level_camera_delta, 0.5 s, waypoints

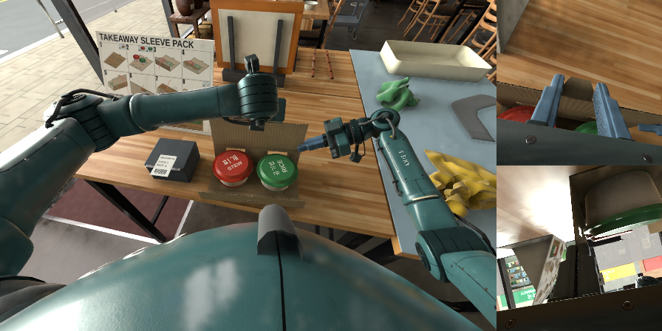R 160 424 401, -88 47 7, -10 -4 -99, 1. L 27 328 422, 5 71 70, 100 1 -9, 34. Base. Head 7 52. Camera 507, 0 79 62, 100 0 0

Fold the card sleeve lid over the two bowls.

R501500500500499501499 L501484507498500501511
